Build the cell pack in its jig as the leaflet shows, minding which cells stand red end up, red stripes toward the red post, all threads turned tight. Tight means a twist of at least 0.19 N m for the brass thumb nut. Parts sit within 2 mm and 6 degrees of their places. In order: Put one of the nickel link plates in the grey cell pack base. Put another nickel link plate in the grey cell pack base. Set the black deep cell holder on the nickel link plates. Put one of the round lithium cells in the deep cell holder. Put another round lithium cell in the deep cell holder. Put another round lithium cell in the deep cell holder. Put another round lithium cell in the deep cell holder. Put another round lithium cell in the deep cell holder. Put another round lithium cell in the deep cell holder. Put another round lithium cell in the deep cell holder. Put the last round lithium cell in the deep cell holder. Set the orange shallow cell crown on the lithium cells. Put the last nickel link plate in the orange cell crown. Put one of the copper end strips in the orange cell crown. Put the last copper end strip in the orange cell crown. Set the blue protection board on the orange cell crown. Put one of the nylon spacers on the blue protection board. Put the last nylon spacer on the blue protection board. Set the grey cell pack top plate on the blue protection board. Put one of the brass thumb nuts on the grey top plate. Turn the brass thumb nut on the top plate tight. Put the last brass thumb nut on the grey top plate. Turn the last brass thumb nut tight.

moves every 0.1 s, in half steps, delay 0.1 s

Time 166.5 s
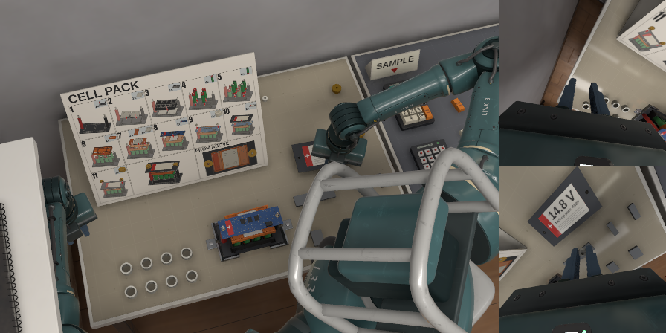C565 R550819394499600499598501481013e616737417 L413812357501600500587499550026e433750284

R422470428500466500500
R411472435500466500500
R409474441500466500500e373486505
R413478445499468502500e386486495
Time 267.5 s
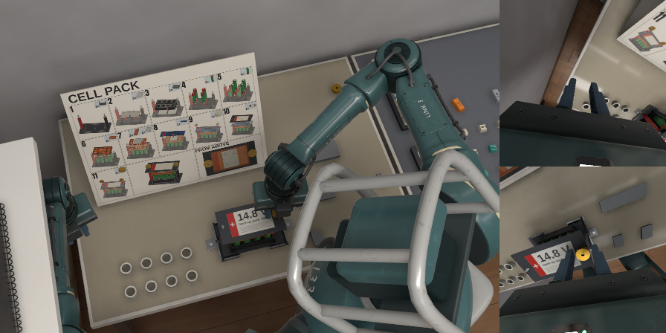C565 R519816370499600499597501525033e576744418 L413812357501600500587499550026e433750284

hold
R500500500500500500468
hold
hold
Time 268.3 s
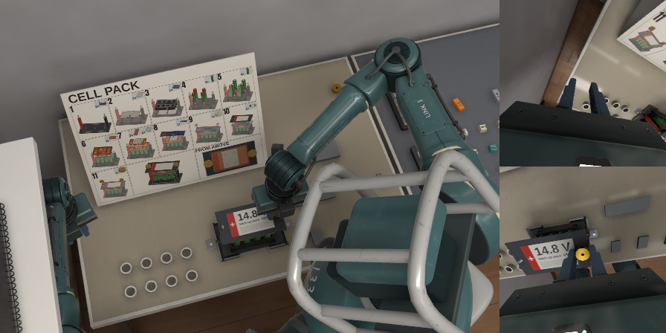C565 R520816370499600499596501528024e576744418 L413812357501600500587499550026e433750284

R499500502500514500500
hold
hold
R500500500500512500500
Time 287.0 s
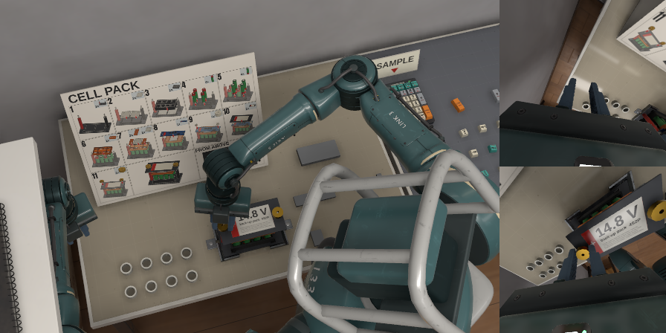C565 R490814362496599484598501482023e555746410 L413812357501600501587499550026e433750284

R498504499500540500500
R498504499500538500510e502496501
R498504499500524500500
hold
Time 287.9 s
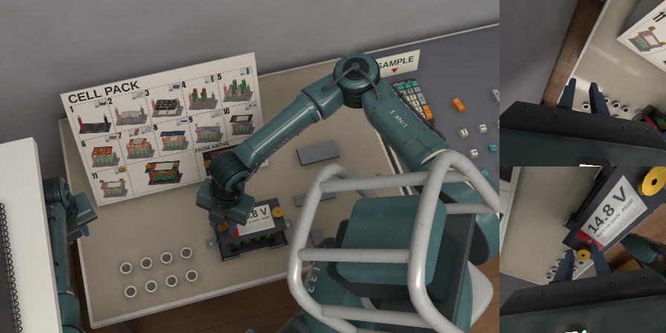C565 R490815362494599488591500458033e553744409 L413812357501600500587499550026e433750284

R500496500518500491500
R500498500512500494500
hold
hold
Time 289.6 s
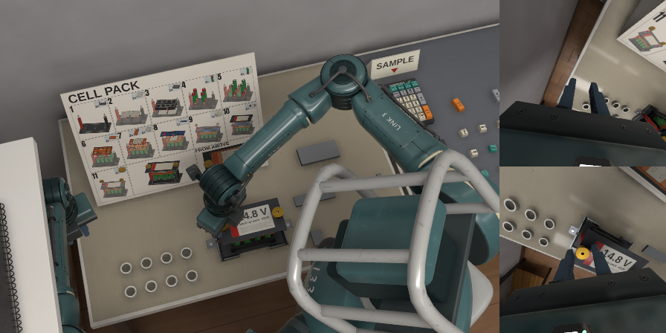C565 R490814362500600499541501591033e548740406 L413812357501600500587499550026e433750284

R500500500500394500500
R500502500500392500500
R500500500500396500500
R500500500500396500500
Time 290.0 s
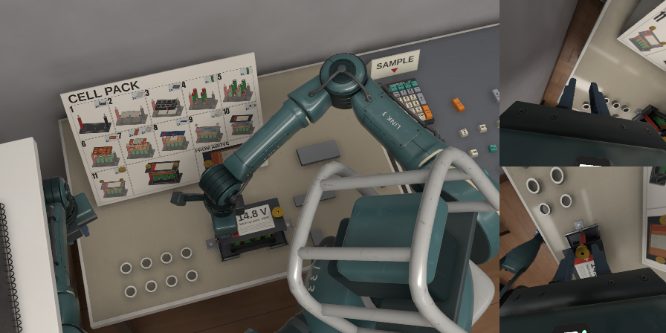C565 R490814362500600500464500593033e548739406 L413812357501600500587499550026e433750284

R500500500500394500500
R500500500500394500500
R500500500500394500500
R500500500500396500500
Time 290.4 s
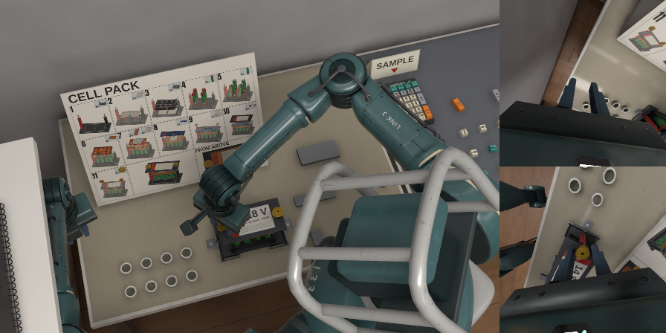C565 R490814362500600500408500540033e548739406 L413812357501600500587499550026e433750284

R500500500500396500500
R500500500500394500500
R500500500500394500500
R500500500500396500500
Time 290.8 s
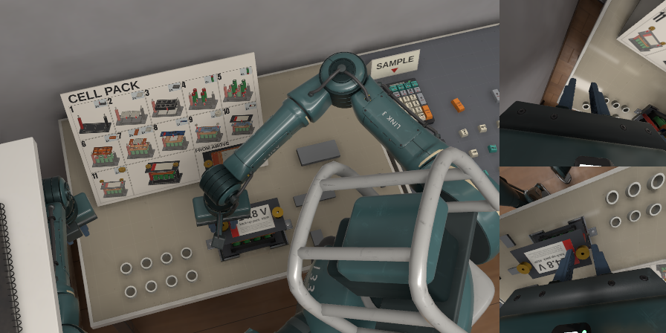C565 R490814362499600500407499464033e548738406 L413812357501600500587499550026e433750284

R500500500500394500500
R500500500500394500500
R500498500500394500500
R500498500500394500500
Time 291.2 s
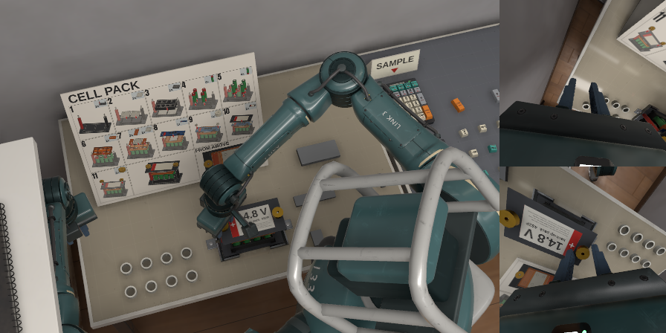C565 R490814362499600499459499409033e548738406 L413812357501600500587499550026e433750284

R500500500500394500500
R499502502500402500500
R499500502500438500500
hold
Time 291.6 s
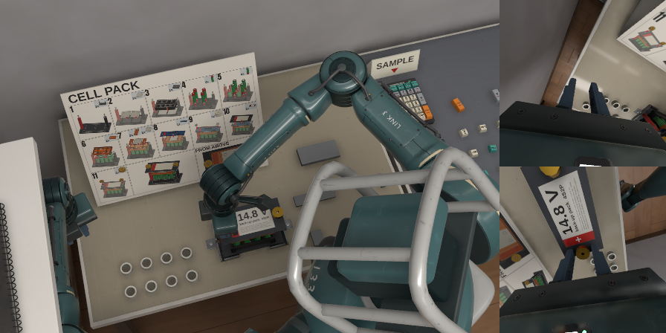C565 R490814362500600499531499405033e548738406 L413812357501600500587499550026e433750284

hold
R500500500500500500467
hold
hold
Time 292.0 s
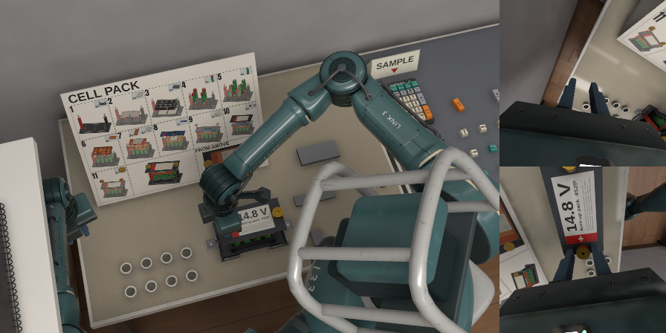C565 R490814362500600499535499406028e548737406 L413812357501600500587499550026e433750284

hold
hold
hold
R500502500500508500500
R500502500500546500500
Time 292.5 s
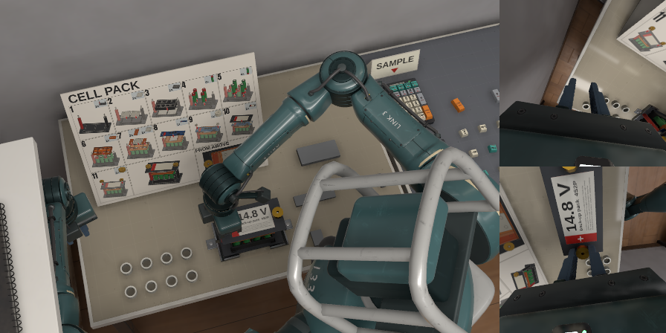C565 R490814362500600499534499406023e548738406 L413812357501600500587499550026e433750284

R500502500500586500500e497496500
R500502500500604500500
R500502500500608500500
R500502500500608500500
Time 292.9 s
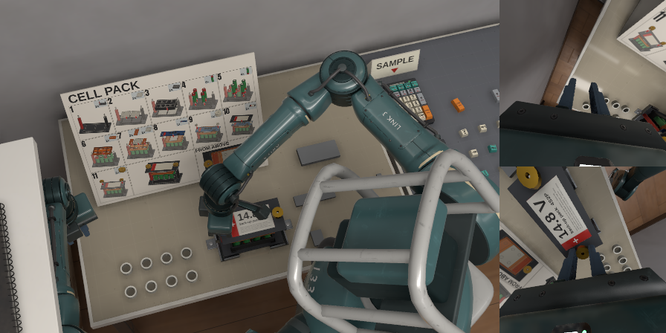C565 R490814362499600499473499404023e547737406 L413812357501600501587499550026e433750284

R500502500500608500500
R500502500500610500500
R500502500500608500500
R500502500500608500500
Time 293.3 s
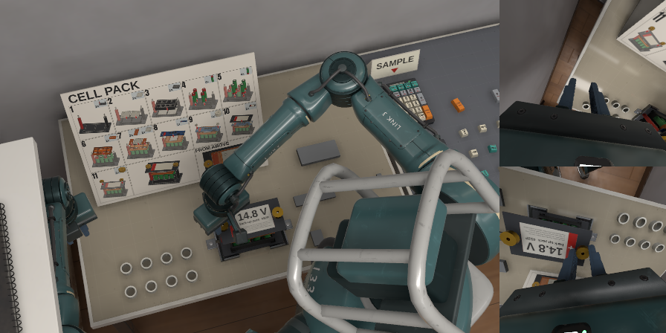C565 R490814362499600500412499453023e548738406 L413812357501600501587499550026e433750284

R500502500500608500500e502500501
R500502500500610500500
R500502500500608500500
R500502500500608500500
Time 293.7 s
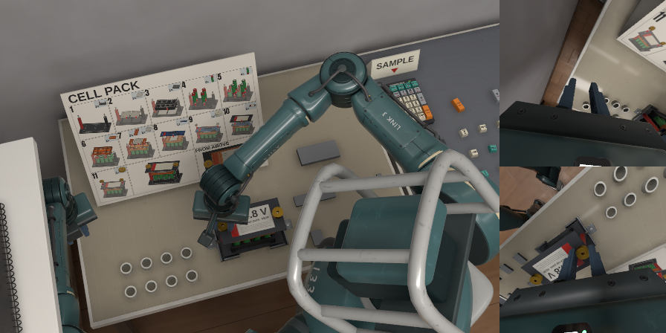C565 R490814362499600500405500531023e548739406 L413812357501600500587499550026e433750284

R500502500500608500500e500500500
R500502500500608500500
R500502500500608500500
R500502500500608500500
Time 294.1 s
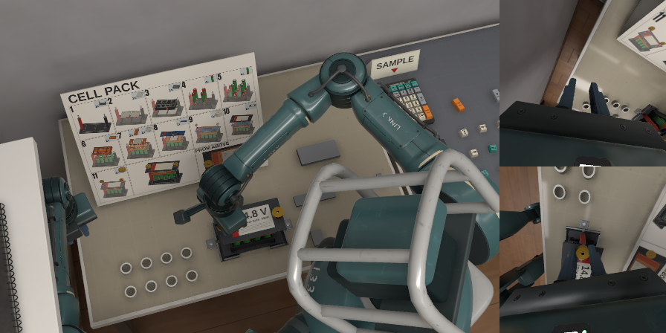C565 R490814362500600500456500590023e548739406 L413812357501600501587499550026e433750284

R500502500500610500500
R500502500500610500500
R500502500499608502500e502498501
R501502498499608502500
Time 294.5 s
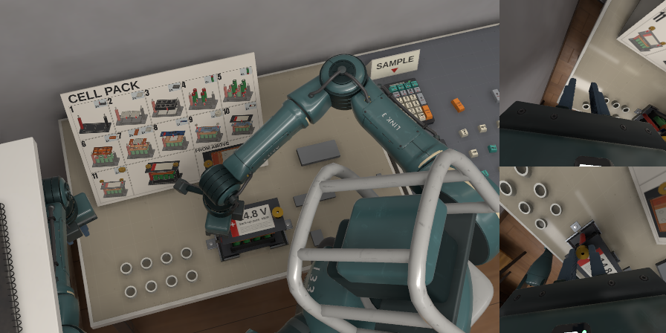C565 R490814362500600500535500594023e548740406 L413812357501600500587499550026e433750284

R501502498500610500500
R501502498498610499500
R501500498498610499500
R501500498500608500500
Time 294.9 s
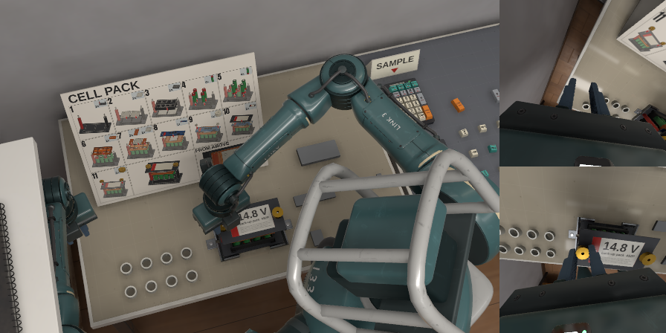C565 R490814362500600499592501539023e548741406 L413812357501600500587499550026e433750284

R500500500500608500500
R500500500497610500500
R500500500499602502500e500500500
R500500500500564500500
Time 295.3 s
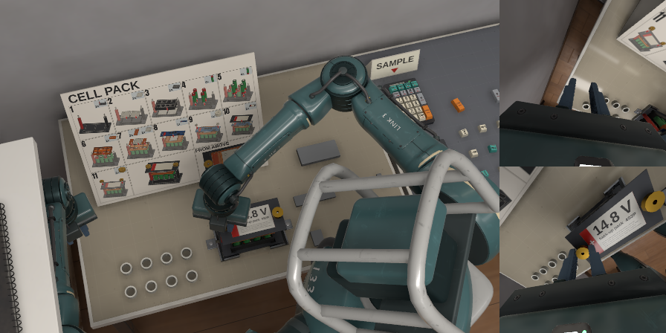C565 R490814362499600499592500461023e549742406 L413812357501600501587499550026e433750284

R500500500500524500500
hold
hold
R500500500500500500510
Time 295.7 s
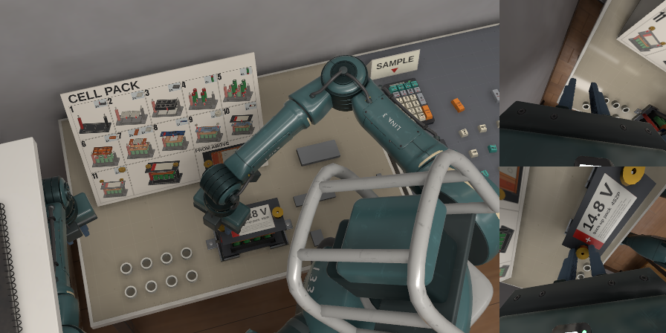C565 R490814362499600499583500444023e549742406 L413812357501600501587499550026e433750284

hold
hold
hold
R500500500500492500500
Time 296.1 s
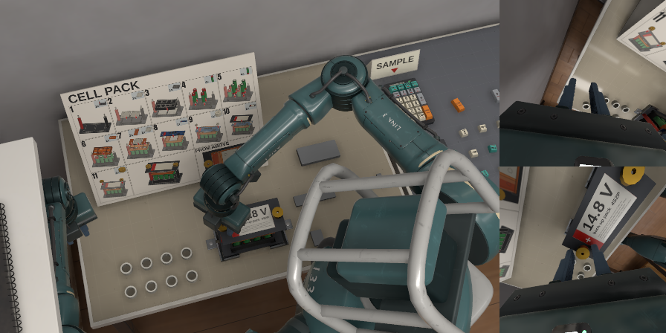C565 R490814362499600499583500444033e549742406 L413812357501600501587499550026e433750284

R500500500500456500500
R500500500500418500500
R500500500500398500500
R500500500500394500500
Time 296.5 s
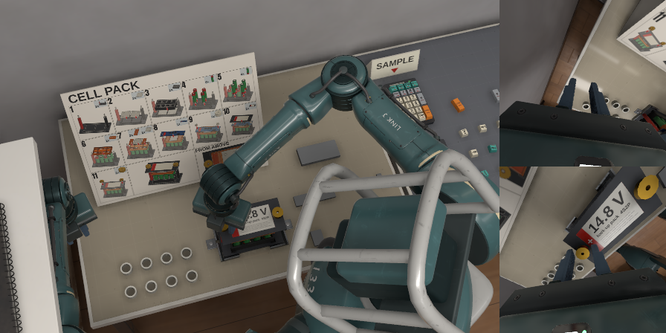C565 R490814362500600499598500482033e549742406 L413812357501600500587499550026e433750284

R500500500500394500500
R500500500502394501500
R500500500502394501500
R500500500500394500500
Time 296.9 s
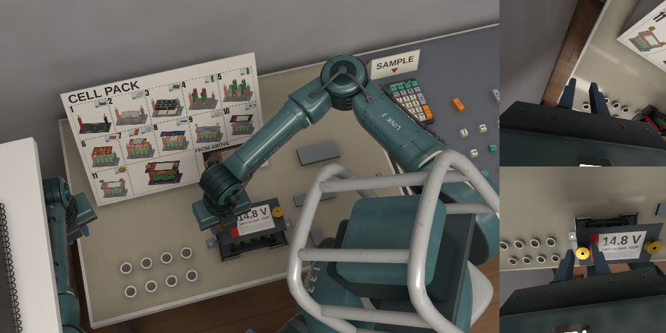C565 R490814362499600499582501557033e548741406 L413812357501600500587499550026e433750284

R500500500500394500500
R500500500500396500500
R500500500500394500500
R500500500500394500500e498492499
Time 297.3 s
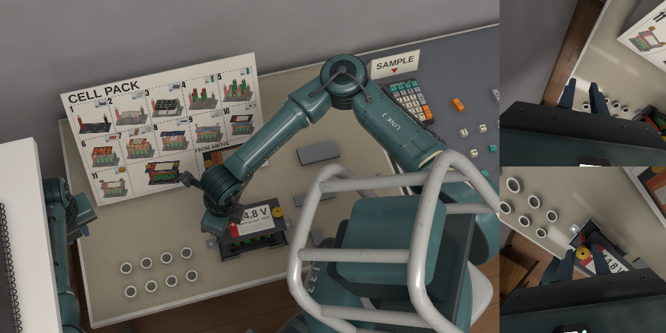C565 R490814362500600499519501598033e548740406 L413812357501600500587499550026e433750284

R500500500500394500500
R500502500500396500500
R500502500500394500500
R499500502500394500500
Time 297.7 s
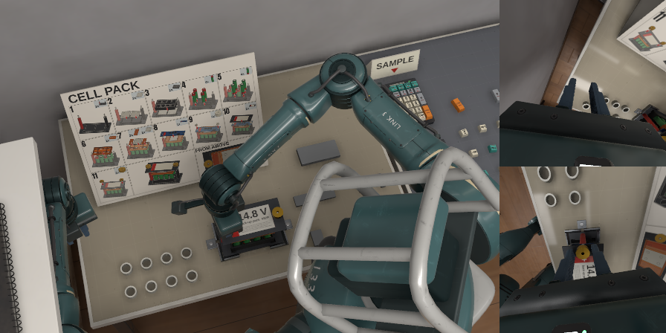C565 R490815362500600500444500583033e548739406 L413812357501600500587499550026e433750284

R500500500500394500500
R500500500500394500500
R500500500500392500500
R500500500500394500500
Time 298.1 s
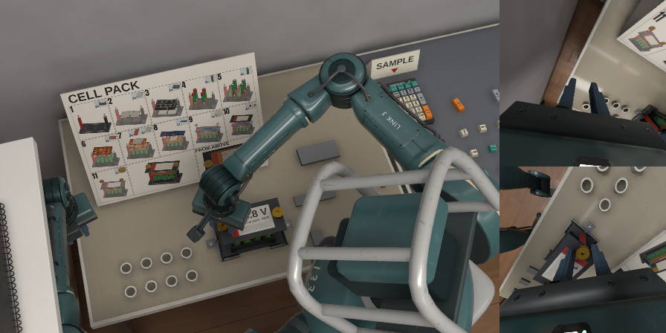C565 R490815362500600500402500518033e548739406 L413812357501600500587499550026e433750284

R500500500500396500500
R500500500500396500500
R500500500500396500500
R500498500500394500500
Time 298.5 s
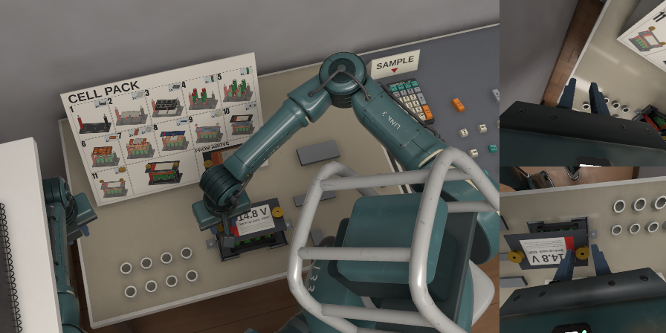C565 R490815362499600500417499444033e547738405 L413812357501600500587499550026e433750284

R500498500500394500500
R500500500500394500500
R500500500500394500500
R500500500500402500500
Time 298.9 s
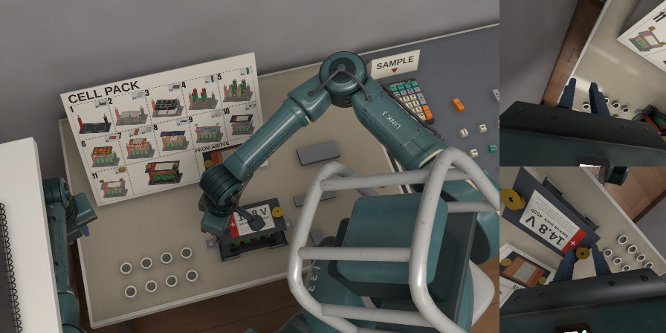C565 R490814362499600499482499402033e547738406 L413812357501600500587499550026e433750284

R500500500500438500500
hold
hold
R500500500500500500468
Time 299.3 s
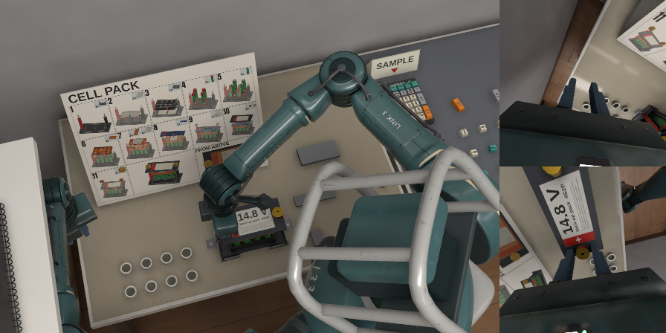C565 R490814362500600499519499402033e547738406 L413812357501600500587499550026e433750284

hold
hold
hold
hold
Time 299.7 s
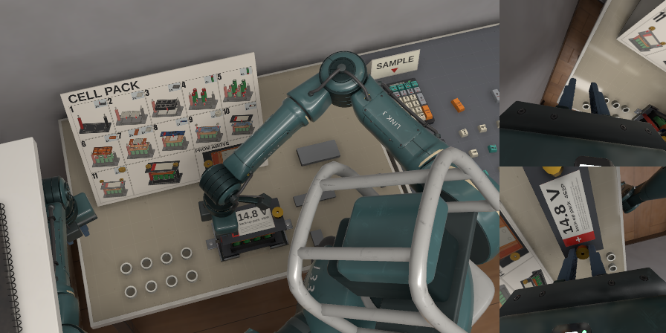C565 R490814362500600499519499402023e547738406 L413812357501600500587499550026e433750284

hold
R500502500500508500500
R500502500500544500500
R500502500500582500500e497496500
R500502500500602500500
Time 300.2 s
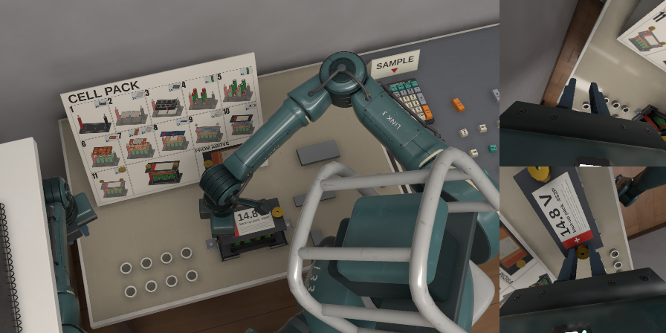C565 R490814362500600499488499401023e547737405 L413812357501600501587499550026e433750284

R500502500500606500500
R500502500500606500500
R500502500500606500500
R500502500500604500500
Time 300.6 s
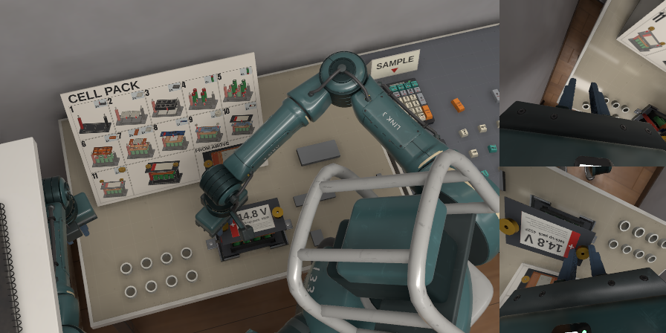C565 R490814362499600499421499438023e547738406 L413812357501600501587499550026e433750284

R500502500500606500500
R500502500500606500500
R500502500500606500500e502498501
R500502500500606500500
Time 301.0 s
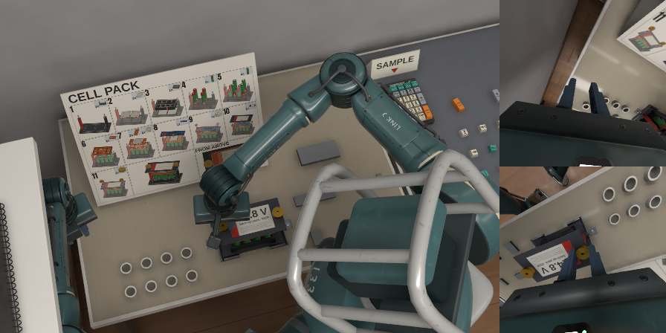C565 R490814362499600500401499512023e548738406 L413812357501600500587499550026e433750284

R500502500500606500500
R500502500500606500500
R500502500500606500500
R500502500500606500500
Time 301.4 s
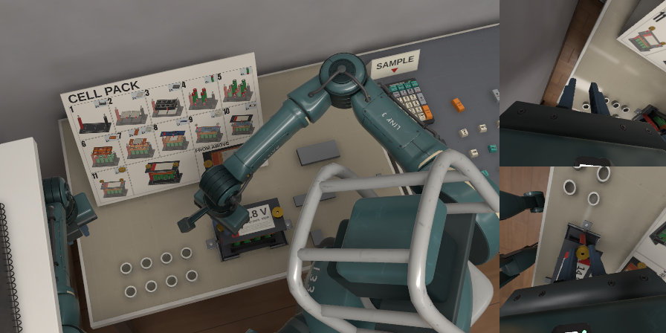C565 R490815362500600500438500579023e548739406 L413812357501600500587499550026e433750284

R500502500500606500500
R500502500500606500500e502498501
R500502500500604500500
R500502500500606500500
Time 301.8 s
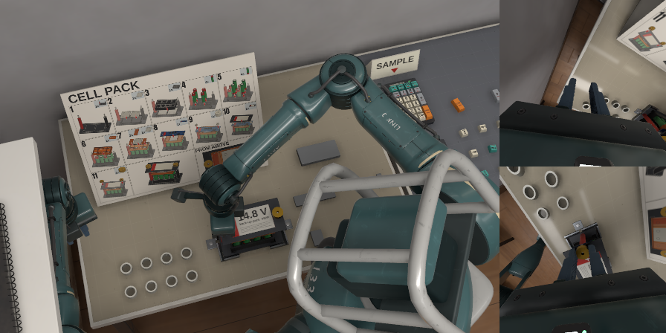C565 R490815362500600500512500599023e548740406 L413812357501600501587499550026e433750284

R500502500500606500500
R500502500500606500500
R500500500500606500500
R500500500500606500500
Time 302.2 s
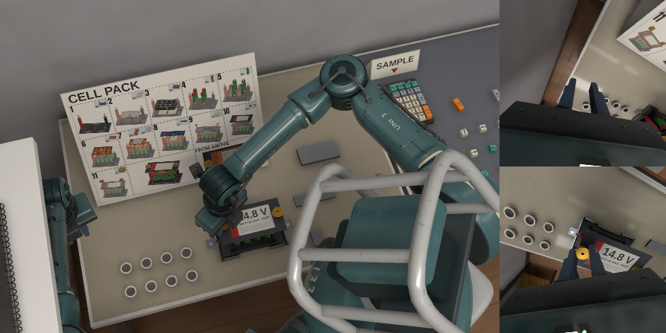C565 R490815362500600500579500562023e548741406 L413812357501600500587499550026e433750284

R500500500500606500500e500500500
R500500500499606502500
R500500500500604500500
R500500500500604500500
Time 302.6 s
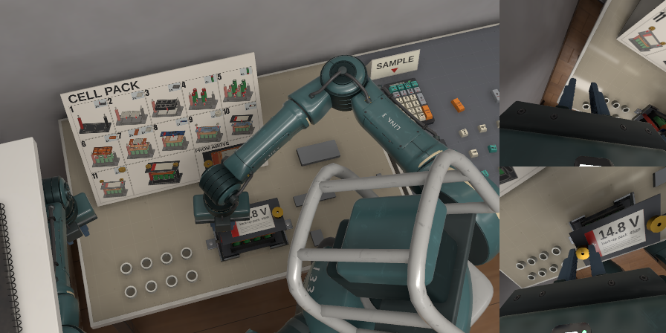C565 R490815362500600499599500489023e548742406 L413812357501600500587499550026e433750284

R500500500500600500500
R500500500500562500500
R500500500500522500500
hold
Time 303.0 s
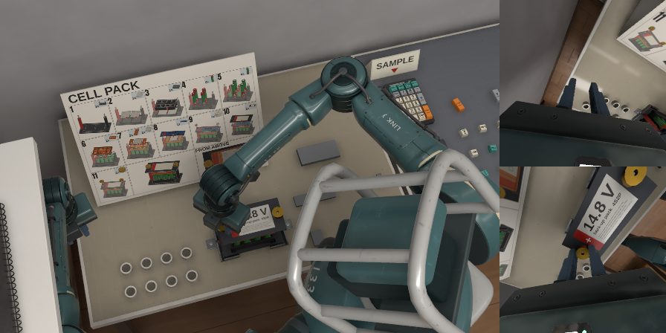C565 R490815362500600499583500444023e549743406 L413812357501600500587499550026e433750284

hold
R500500500500500500510
hold
hold
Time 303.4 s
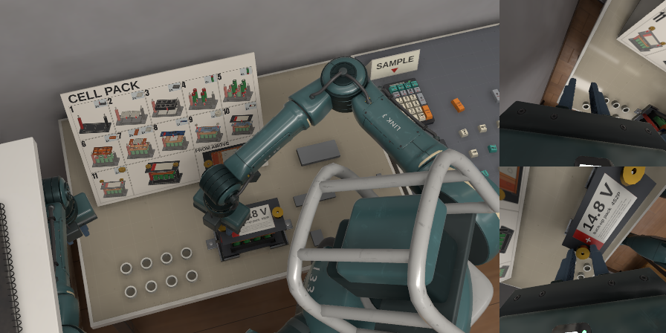C565 R490815362500600499583500444033e549743406 L413812357501600500587499550026e433750284

hold
R500500500500492500500
R500500500500456500500
R500500500500416500500
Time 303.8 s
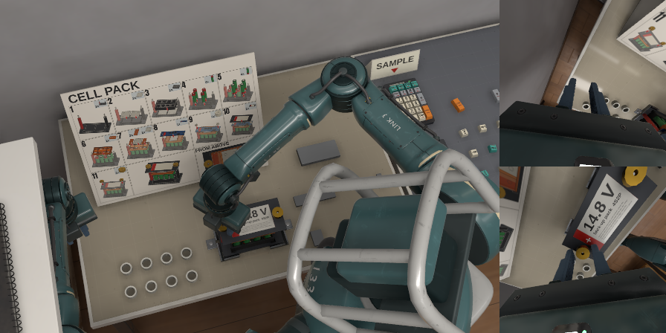C565 R490815362500600499589500455033e549743406 L413812357501600500587499550026e433750284

R500500500500398500500
R500500500500396500500e500490500
R500500500500394500500
R498502499500394500500
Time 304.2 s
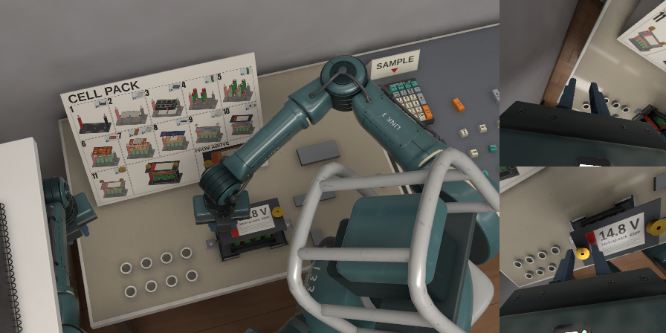C565 R490814362500600499595500531033e548741406 L413812357501600500587499550026e433749284

R500502500500396500500
R500500500500394500500
R502500501500394500500
R500500500500396500500
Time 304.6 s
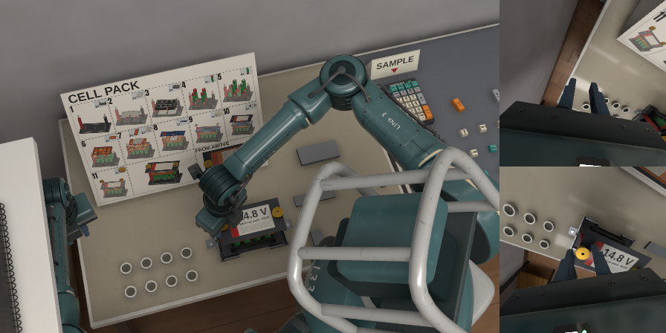C565 R490815362500600499546501589033e548741406 L413812357501600500587499550026e433750284

R500498500500394500500
R500498500500394500500
R500500500500394500500
R500500500499396502500
